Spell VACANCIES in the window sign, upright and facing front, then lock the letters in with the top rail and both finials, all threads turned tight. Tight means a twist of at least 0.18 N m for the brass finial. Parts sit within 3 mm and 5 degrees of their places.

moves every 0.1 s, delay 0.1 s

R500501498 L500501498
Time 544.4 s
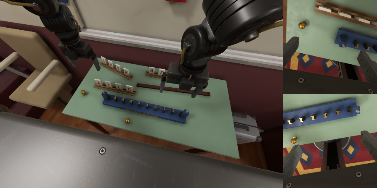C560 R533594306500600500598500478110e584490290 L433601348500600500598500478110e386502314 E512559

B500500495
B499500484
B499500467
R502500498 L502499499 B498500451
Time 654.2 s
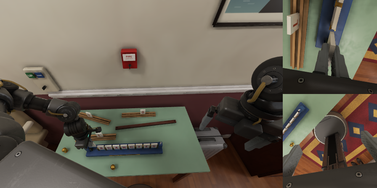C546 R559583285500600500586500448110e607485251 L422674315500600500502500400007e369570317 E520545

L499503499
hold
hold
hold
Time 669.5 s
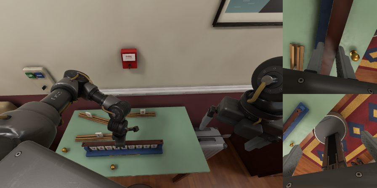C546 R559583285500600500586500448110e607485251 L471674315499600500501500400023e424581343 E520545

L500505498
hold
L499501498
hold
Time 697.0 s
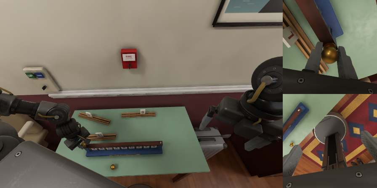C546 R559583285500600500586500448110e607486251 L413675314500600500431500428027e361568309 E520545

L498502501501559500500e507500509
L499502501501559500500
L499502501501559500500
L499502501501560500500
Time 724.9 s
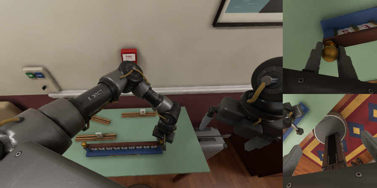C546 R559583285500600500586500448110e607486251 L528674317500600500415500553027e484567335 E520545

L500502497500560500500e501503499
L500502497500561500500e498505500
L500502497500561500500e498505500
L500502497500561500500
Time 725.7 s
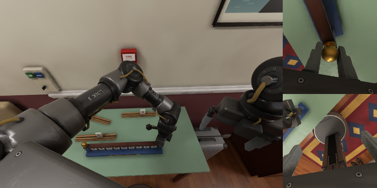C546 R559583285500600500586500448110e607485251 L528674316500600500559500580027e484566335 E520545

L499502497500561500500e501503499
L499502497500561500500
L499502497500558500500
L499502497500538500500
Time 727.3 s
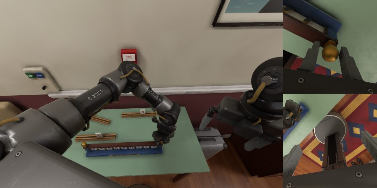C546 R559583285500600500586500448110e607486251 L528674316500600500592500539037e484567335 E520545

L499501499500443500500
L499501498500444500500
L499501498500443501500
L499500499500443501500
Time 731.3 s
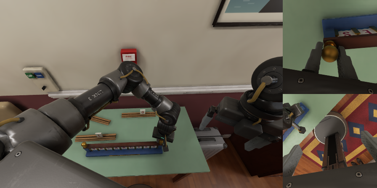C546 R559583285500600500586500448110e607485251 L528675316500600500408500539027e484567335 E520545

L499501496500558500500e502501499
L499501496500558501500e501502499
L498501496500559501500e501501499
L498501497500559500500e499505500
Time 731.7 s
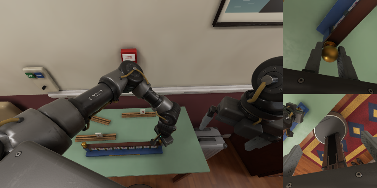C546 R559583285500600500586500448110e607485251 L528675316500600500463500593027e484566334 E520545

L498501497500558500500e499503500
L498501497500558500500e499504500
L498501497500558500500e499504500
L498501497500558500500e502501499
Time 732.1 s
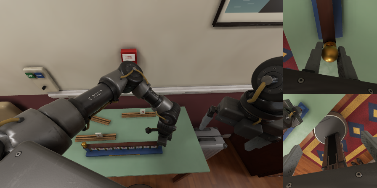C546 R559583285500600500586500448110e607485251 L528675316500600500541500591027e484567335 E520545

L498501497500558500500e499504500
L499501497500557500500
L499501498500557500500
L499501498500558500500
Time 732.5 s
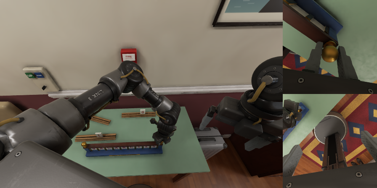C546 R559583285500600500586500448110e607485251 L528675316500600500593500536027e484566335 E520545

L499501498501554500500
L499501498501536500500
L499501498500516500500
hold
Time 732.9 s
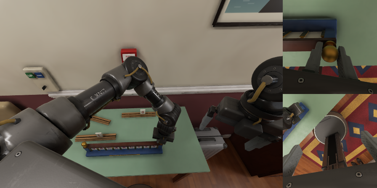C546 R559583285500600500586500448110e607485251 L528675316500600500597500476027e488561333 E520545

hold
hold
L499501498500501500510
L499501498500499500500
L499501498500481500500
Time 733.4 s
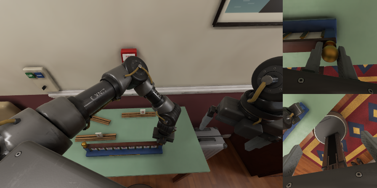C546 R559583285500600500586500448110e607485251 L528675316500600500597500475027e488561333 E520545

L500500499500459500500
L499500499500445500500
L499501499500442500500
L498501499500441500500
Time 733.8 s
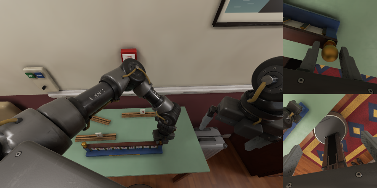C546 R559583285500600500586500448110e607485251 L528675316500600500598500518037e485564334 E520545

L499501499500441500500
L499500498501441500500
L500501498500442500500
L500500498500443500500
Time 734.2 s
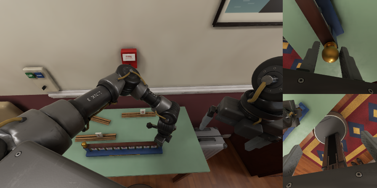C546 R559583285500600500586500448110e607485251 L528675316500600500555500584037e481572336 E520545

L499501499500442500500
L499501498500441500500
L499501498500441500500
L499500498500442501500e499508498
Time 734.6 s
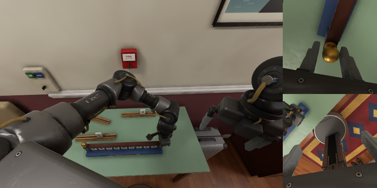C546 R559583285500600500586500448110e607485251 L528675316501600500479500598037e477578336 E520545

L499500498500442501500e502503498
L500500499500442500500e504498499
L500501498500442500500e502501499
L499500499500442500500e501500500
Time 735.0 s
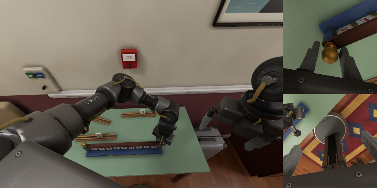C546 R559583285500600500586500448110e607485251 L528675316500600500415500553037e476581335 E520545

L499500498500442500500e502501499
L499500499501442500500e500499500
L499500498500442500500e501501499
L499500498500441500500e502501499
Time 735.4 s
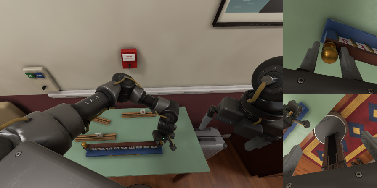C546 R559583285500600500586500448110e607485251 L528675316501600500403501478037e477581335 E520545

L499500498500441500500e501501499
L499501498500442500500e502497500
L499501499499442500500
L499500499499442500500e502498500
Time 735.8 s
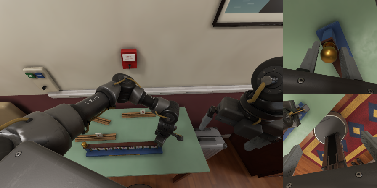C546 R559583285500600500586500448110e607485251 L528675316501600500448501415037e476581335 E520545

L499500499500442501500
L499500498500443500500e503496500
L499501497500446500463
L499500499500465500500
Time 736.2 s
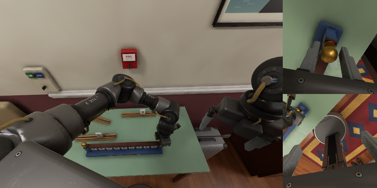C546 R559583285500600500586500448110e607486251 L528675316500600500515500401037e477581335 E520545

L499501498500491500500
L499501497500522500500e505493500
L499501497500544500500
L499501497500556500500
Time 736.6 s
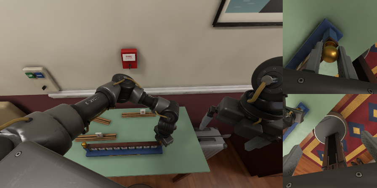C546 R559583285500600500586500448110e607485251 L528675316500600500543500410027e477580335 E520545

L499501497500558500500e509484500
L499501497500559500500
L499501497500559500500
L499501497500559500500
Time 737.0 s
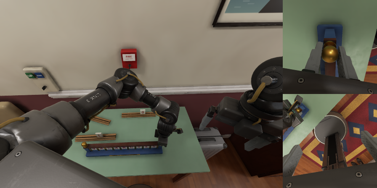C546 R559583285500600500586500448110e607485251 L528675316501600500469500405027e479574336 E520545

L499501497500558500500e513483497
L499501497501559500500e511486497
L499501497501558500500e506494498
L499501497501559500500e504500498
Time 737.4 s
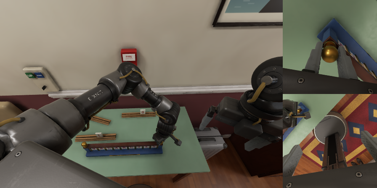C546 R559583285500600500586500448110e607485251 L528675316500600500411500454027e483567335 E520545

L499501497500558500500e501502499
L499501497500559500500e501504499
L499501497500558500500e499502500
L499501497500559500500e499504500
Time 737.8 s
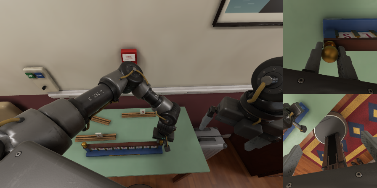C546 R559583285500600500586500448110e607485251 L528675316500600500405500531027e484567335 E520545

L499501497500559500500e499502500
L499501497500559500500e499504500
L499501497500559500500e499503500
L499501497500559500500e499502500
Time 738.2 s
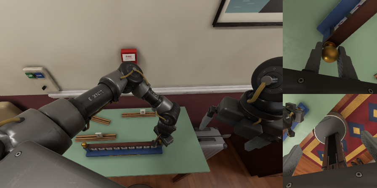C546 R559583285500600500586500448110e607485251 L528675316500600500455500589027e484567335 E520545

L499501497500559500500e499502500
L499501497500559500500
L499501497500558500500e499502500
L499501497500559500500e499502500
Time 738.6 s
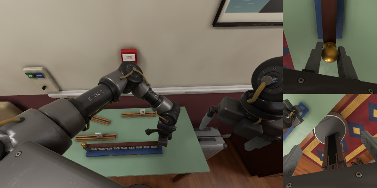C546 R559583285500600500586500448110e607485251 L528675316500600500532500595027e484567335 E520545

L499501497500558500500e499504500
L499501497500559500500
L499501497500558500500
L499501497500558500500
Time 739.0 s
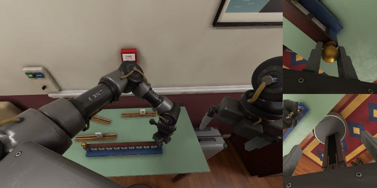C546 R559583285500600500586500448110e607485250 L528675316500600500590500544027e485566334 E520545

L499501497500555500500
L499501497500536500500
hold
L499501497500503500500
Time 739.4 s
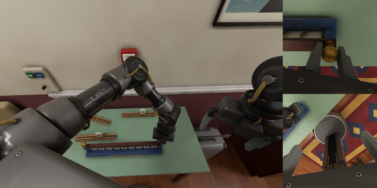C546 R559583285500600500586500448110e607485251 L528675316500600500597500477027e488561333 E520545

hold
hold
L499501497500502500510
L499501497500500500500
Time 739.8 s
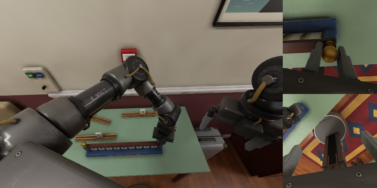C546 R559583285500600500586500448110e607485250 L528675316500600500597500474027e489560332 E520545

L499501497500481500500
L499500499501458500500
L499500499500444500500
L499501500500442500500
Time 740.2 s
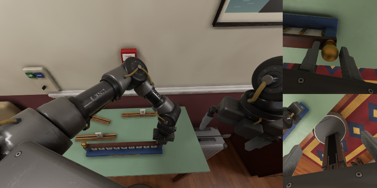C546 R559583285500600500586500448110e607485251 L528675316500600500600500498037e487562333 E520545

L499501499500442500500
L500501499501441500500
L499500498501442500500
L499501498500442500500
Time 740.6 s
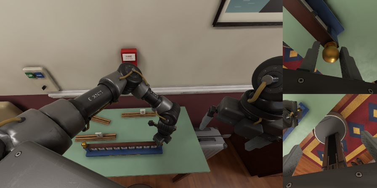C546 R559583285500600500586500448110e607485250 L528675316500600500571500570037e483569335 E520545

L499501498500441500500
L499501498500441500500
L499500499500442500500
L499500499500442500500
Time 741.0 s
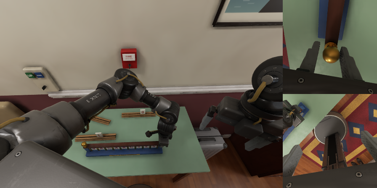C546 R559583285500600500586500448110e607485251 L528675316500600500500500600037e479576336 E520545

L499501499500442500500e497511498
L499501498500442500500e502504498
L500500498500442500500e502501499
L500500498500441500500e502500499
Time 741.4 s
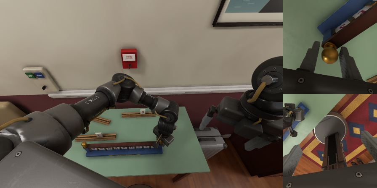C546 R559583285500600500586500448110e607485251 L528675316500600500429501570037e476581335 E520545

L499500498500441501500e501502499
L499500499500442501500e502499499
L499501498500442500500e501502499
L499500499501442500500e500499500
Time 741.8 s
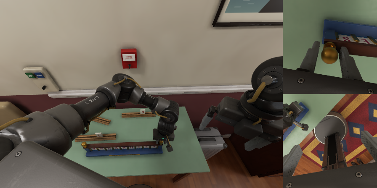C546 R559583285500600500586500448110e607485251 L528675316500600500400500498037e477581335 E520545

L499501498500442500500e501502499
L499500499500442500500e501499500
L499500498500441500500e501501499
L499500498500441500500e502498500
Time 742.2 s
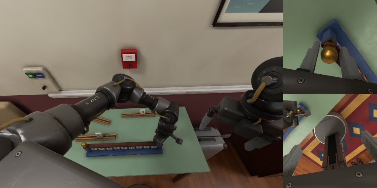C546 R559583285500600500586500448110e607485251 L528675316500600500431500428037e476581335 E520545

L499500498500442500500
L499501498500443500500e500500500
L499501498499443500500e500500500
L500500499500446500463e503496500
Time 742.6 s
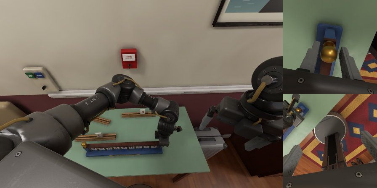C546 R559583285500600500586500448110e607485251 L528675316500600500504500400037e476582335 E520545

L499500499500466500500
L499500498500492500500
L499500498500522500500
L500500497500543500500e508487500
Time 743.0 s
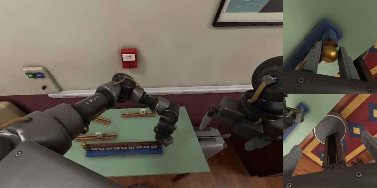C546 R559583285500600500586500448110e607485251 L528675316500600500550500413028e476581335 E520545

L500500497500556500500
L500500497500558500500
L500500497500558500500
L500500497500558500500e512484498
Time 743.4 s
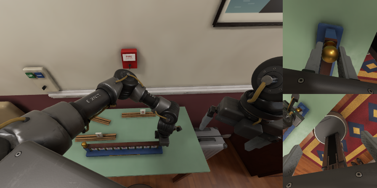C546 R559583285500600500586500448110e607485251 L528675316500600500486500401027e479575336 E520545

L500500497500558500500
L500500497500559500500
L500500497501558500500
L499500497501559500500e505496498
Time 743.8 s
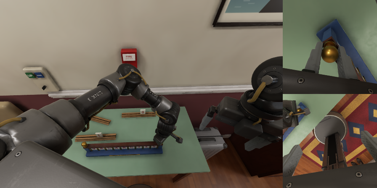C546 R559583285500600500586500448110e607485251 L528675316500600500427500432027e483569335 E520545

L499500496500558500500e501503499
L499500496500558500500e499503500
L499500496500559500500e502501499
L499500496500559500500e499503500
